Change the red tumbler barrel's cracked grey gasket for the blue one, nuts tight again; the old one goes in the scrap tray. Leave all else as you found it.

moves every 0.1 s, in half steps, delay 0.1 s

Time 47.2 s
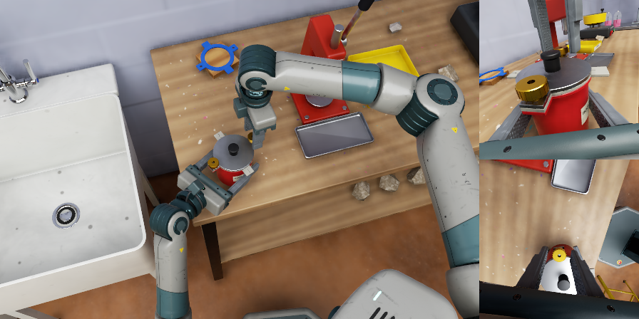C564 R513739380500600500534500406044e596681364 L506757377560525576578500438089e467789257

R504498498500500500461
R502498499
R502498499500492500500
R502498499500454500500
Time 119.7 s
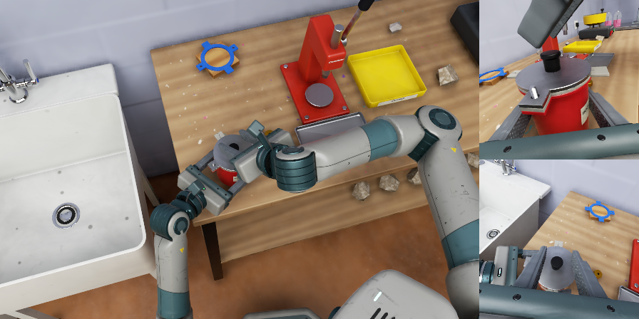C564 R499730372456568559580500560048e605705363 L506757377560525576578500438089e468789257

hold
R501516497
R501532497
R502542499
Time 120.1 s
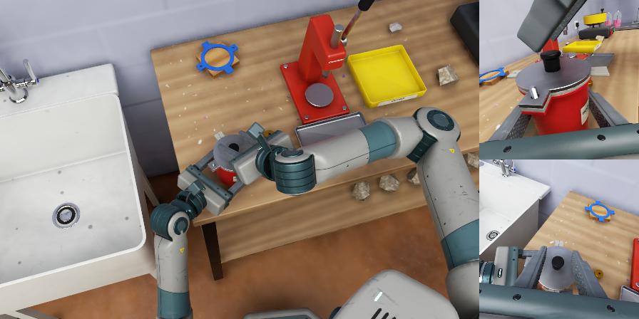C564 R499731372456567559581500559048e605706362 L506757377560525576578500438089e468789257

R504536498
R503524496
hold
R501502497
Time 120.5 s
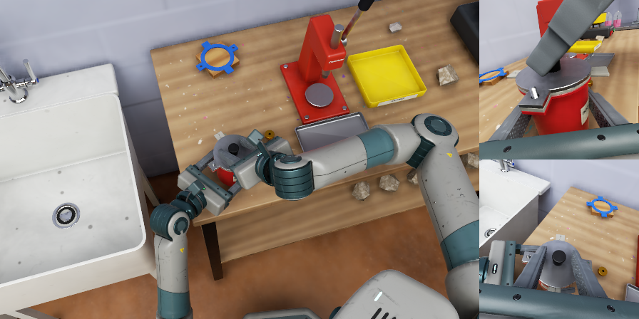C564 R499737372456567560581500559048e606711361 L506757377560525576578500438089e468789257

R502498499500500500460
R502498499500500500460
R502498499500500500466
hold
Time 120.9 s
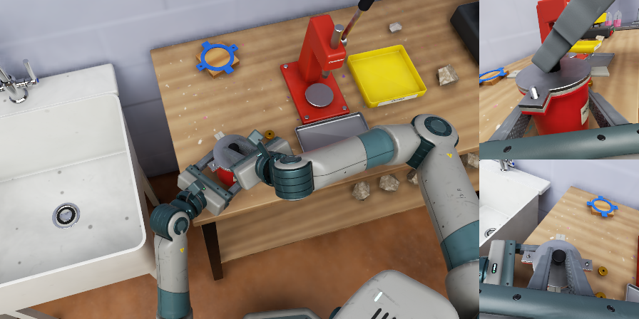C564 R499738372456567559580500559024e606711361 L506757377560525576578500438089e468789257

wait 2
R501482497
R501468497
R501454497
R502450504
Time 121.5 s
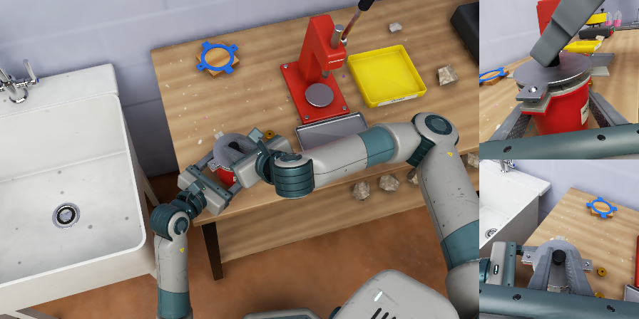C564 R499735372456568559581500559024e605710362 L506757377560525576578500438089e468789257

R502454528500498500500e515466508
R504462558500494500500e532468507
R506470590501492502500e551474504
R508478612501488502500
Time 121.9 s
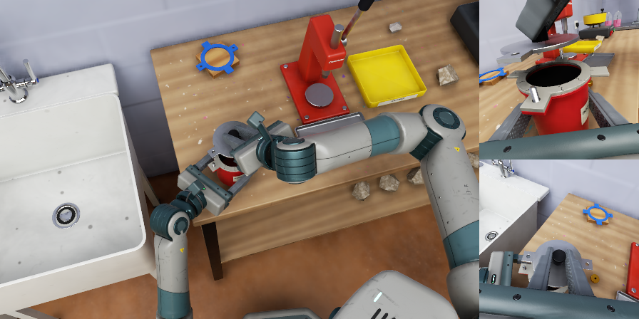C564 R500728378455568558579500561024e607704363 L506757377560525576578500438089e468789257

R510492624503486501500
R511508626503484501500
R509534618501480502500
R507560606501476502500
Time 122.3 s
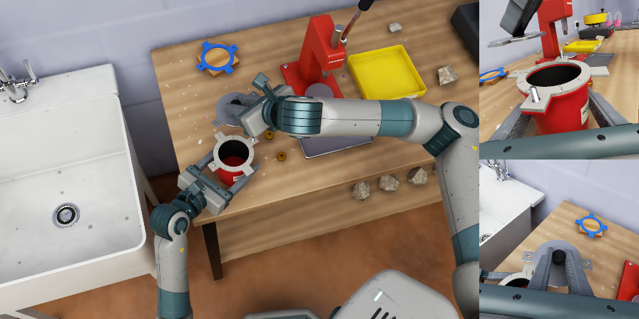C564 R501728399451568555574500567024e615702363 L506757377560525576578500438089e468789257

R504584589501472502500
R502602572503470501500e524546486
R503614556503470501500e515550486
R502618541503472501500e511548486
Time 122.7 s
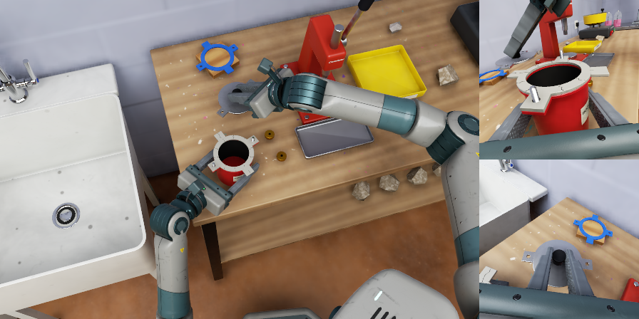C564 R501742414442568546562500578024e620708361 L506757377560525576578500438089e468789257

R502606526501478502500
R500586513501484502500
R500560504
R502540499
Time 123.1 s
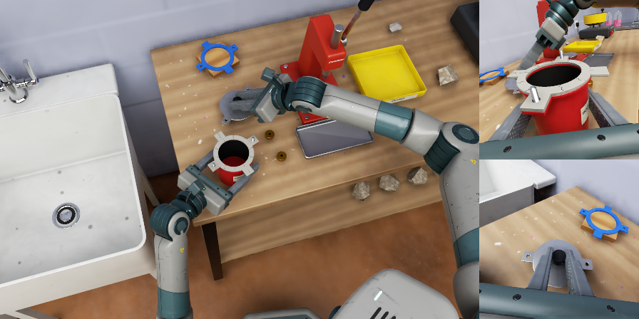C564 R501760419437567538552500586024e622715359 L506757377560525576578500438089e468790257

R501520497
hold
hold
hold
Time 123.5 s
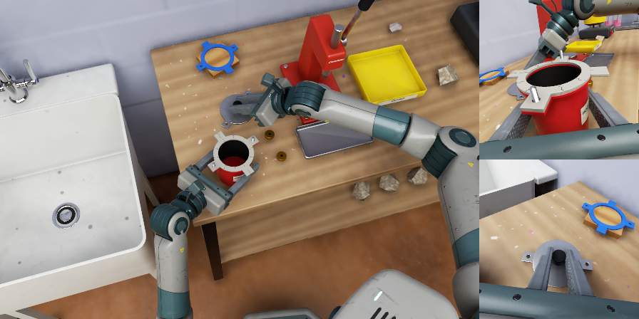C564 R501764419436567538551500586024e621718358 L506757377560525576578500438089e468790257

hold
R501498497500500500520
hold
hold
hold
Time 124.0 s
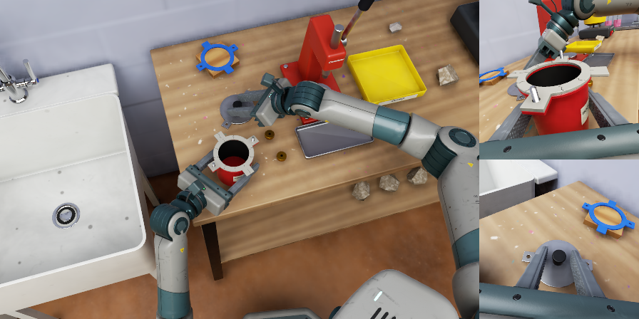C564 R501764419436567538551500586044e621718358 L506757377560525576578500438089e468790257

R501484497
R501460497
R502436495500502500500
R505422484500506500500
R507412465500514500500
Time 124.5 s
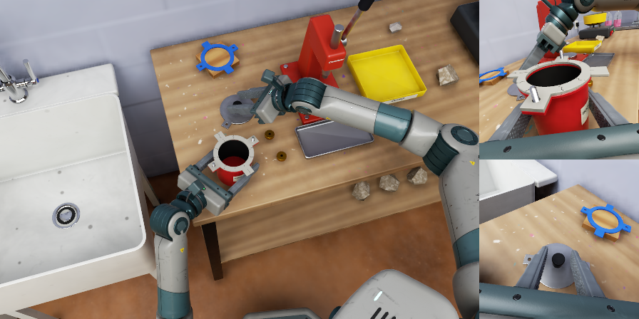C564 R501759419436567538551500586044e622716359 L506757377560525576578500438089e468790257

R512404443499524498500
R514402424499530498500
R517406407500536500500
R517420394500536500500e485470510
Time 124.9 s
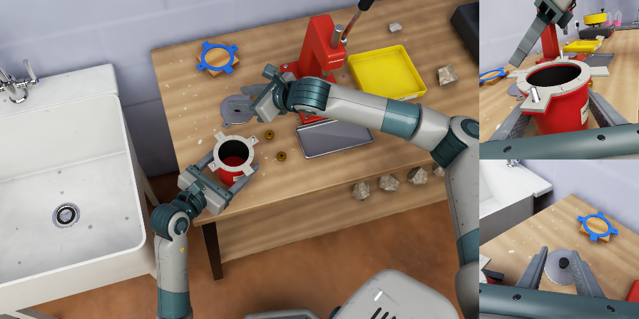C564 R503743411441568545561500579044e623710360 L506757377560525576578500438089e468790257

R518436382499532498500e474470511
R516454374499526498500
R515476368498518496500
R514492364496514497500
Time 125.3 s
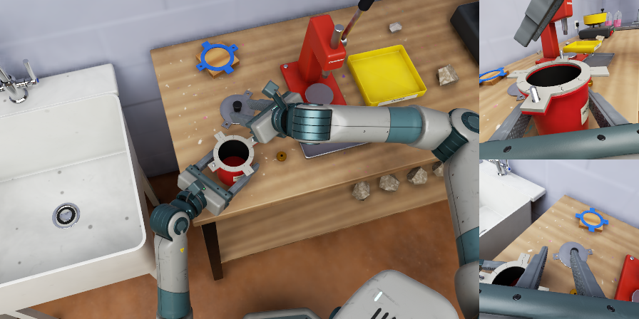C564 R505732393451568555575500566044e621706361 L506757377560525576578500438089e468790257

R513506362496510497500
R513518371496508497500e452516501
R512524387496506497500e452506501
R509522418e463494502
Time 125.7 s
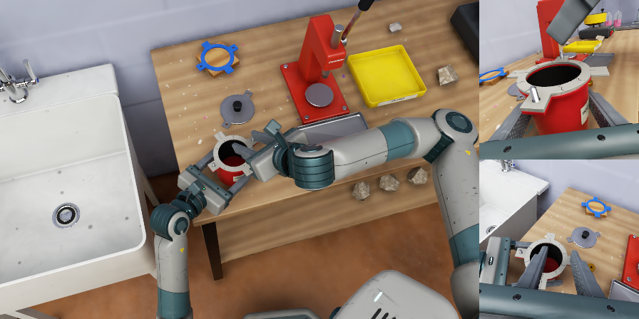C564 R508731370456569557579500561044e613707362 L506757377560525576578500438089e468789257

R506514453
R503506479499502498500
hold
hold
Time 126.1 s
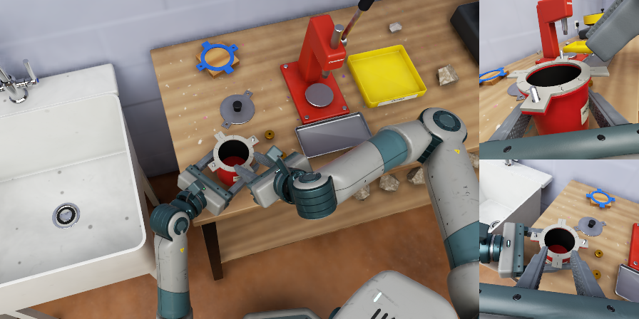C564 R508734360457570558580500559044e608707362 L506757377560525576578500438089e468790257

hold
R501514497
R502530499
R502538499
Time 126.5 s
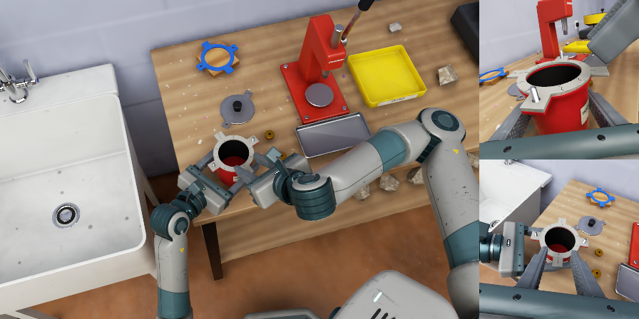C564 R508735360458570558581500559044e608707362 L506757377560525576578500438089e468790257

R502534499
R501522497
hold
hold
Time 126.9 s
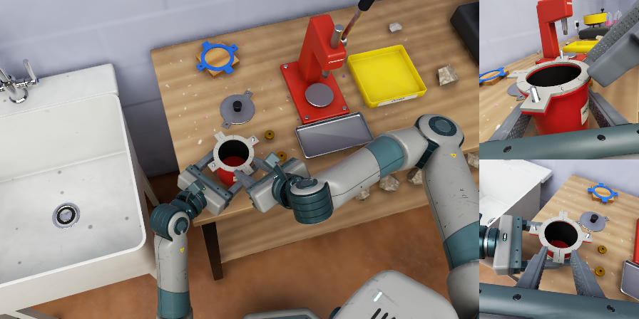C564 R508741360458570558581500559044e609712361 L506757377560525576578500438089e468790257

R501500497500500500460
R501498497500500500460
R501498497500500500460
R501498497500500500479
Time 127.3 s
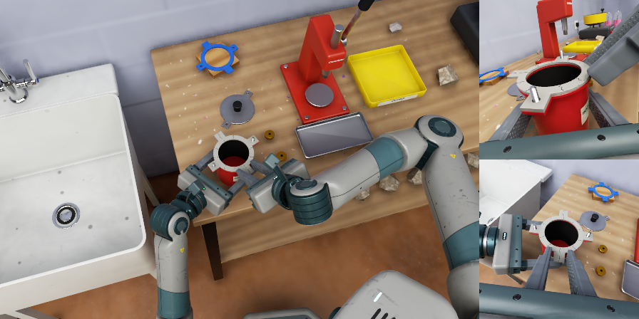C564 R508741360458570558581500559021e609712361 L506757377560525576578500438089e468790257

hold
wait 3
R502480499
R502462499
R501450497
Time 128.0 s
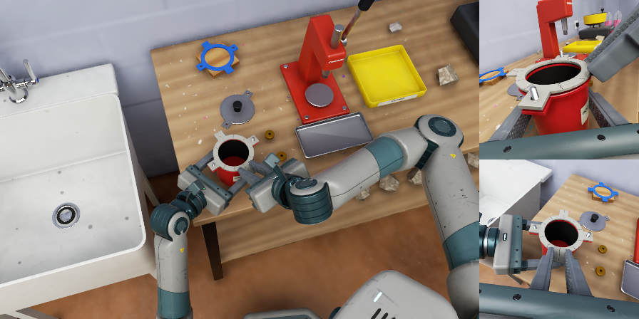C564 R508740360458570558581500559021e609712361 L506757377560525576578500438089e468790257

R506448499e500454509
R531456509500504500500e529434510
R562464526500512500500e557430508
R595478538499524498500e577448502
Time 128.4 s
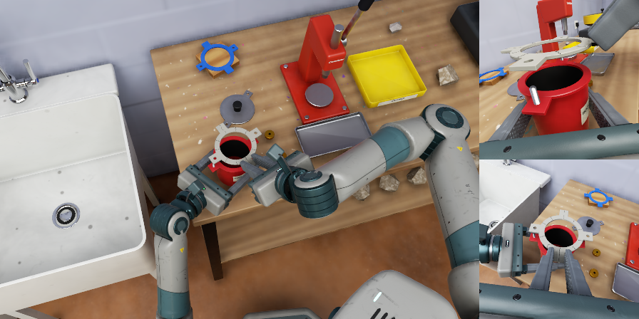C564 R512732362459570559582500557021e612701363 L506757377560525576578500438089e468789257

R613488545497536499500e580440499
R616496546497544499500e570426497
R611502544496548497500e556412497
R602504539496548497500e544414494 Le499496503
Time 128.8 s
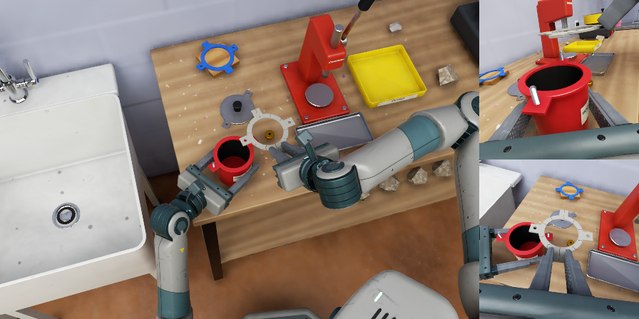C564 R531731370474571565593500537021e624689363 L506757377560525576578500438089e468790258

R596506537496548497500e537418493
R594508536495548498500e533420490
R594510536496550500500e528422489
R597512539496550500500e533434486
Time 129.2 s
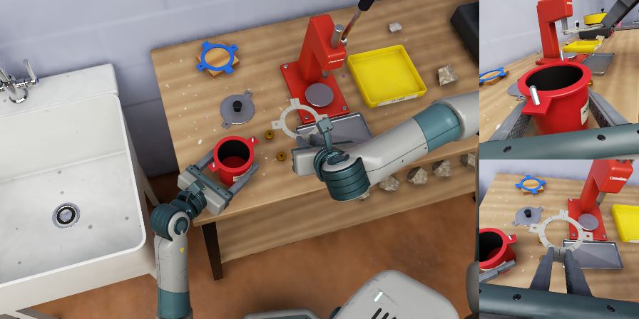C564 R547732376493573568600500510021e630676361 L506757377560525576578500438089e468789257

R603514543497550499500e542462486
R611518550497546499500e563494483
R619520560497542499500e578510477
R620524568497530499500
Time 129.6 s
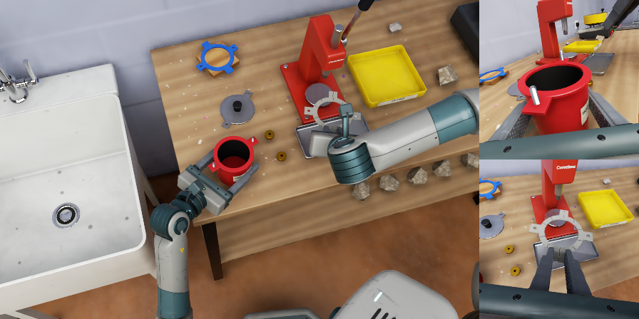C564 R563735384510574566599500485021e636671359 L506757377560525576578500438089e468790257

R617524574
R609524582502500499500
R603524588503488501500
R596524596504476500500
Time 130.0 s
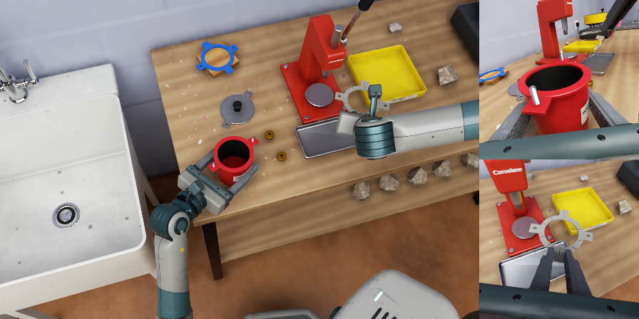C564 R584740399515575564597500478021e658676350 L506757377560525576578500438089e468790257

R589522599504466500500
R584520604504462500500
R582520604504460500500
R580520608505464502500
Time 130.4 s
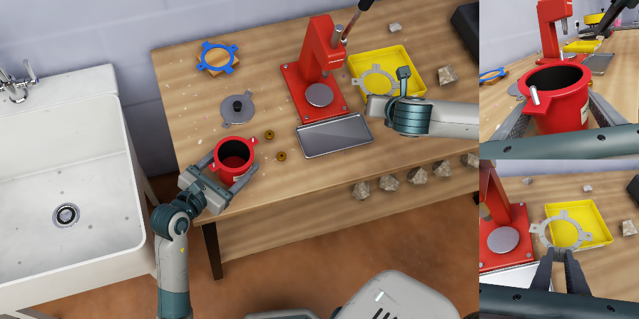C564 R598744414504574567600500494021e671679341 L506757377560525576578500438089e468790257

R577520607505470502500e543514461
R566522594e520508481
R553522576504490500500
R533514549
